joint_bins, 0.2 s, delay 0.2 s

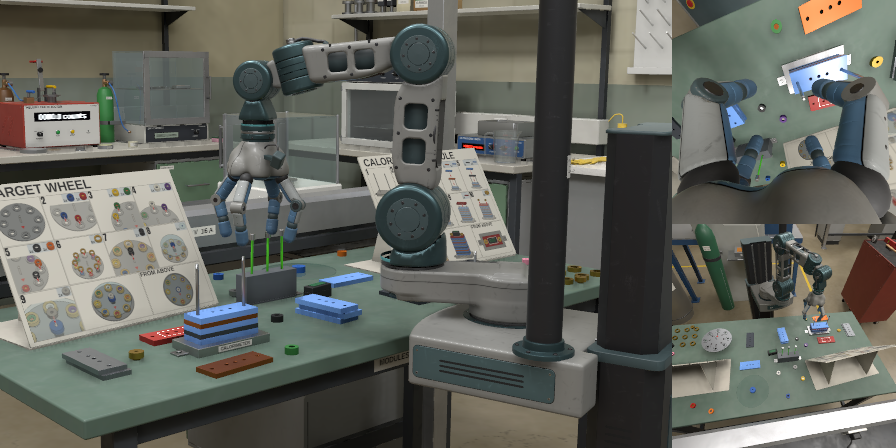R joints -21 3 -10 116 0 73 5, 478 145 1051, 1 0 -100, 98 22 1, 100, tips 0 -59 158, 60 0 157, 0 60 157, -59 0 158. Torso joints 581. Base. Camera -549 1473 1342, 54 -83 -16, -84 -55 1

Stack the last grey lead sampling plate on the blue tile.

148 140 115 145 127 124 126 160 128 128 128 128 128 128 128 128 128 128 128 128 128 128 128 128
